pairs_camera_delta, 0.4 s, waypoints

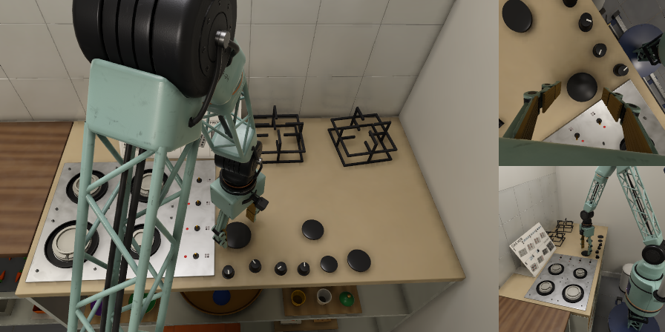R -36 181 1072, -4 61 79, -69 56 -47, 107. Camera 1005, 3 -61 -79

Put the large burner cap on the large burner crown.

position x=-3 y=+11 z=+16 rotation rx=+0.4 ry=-2.9 rz=-4.1
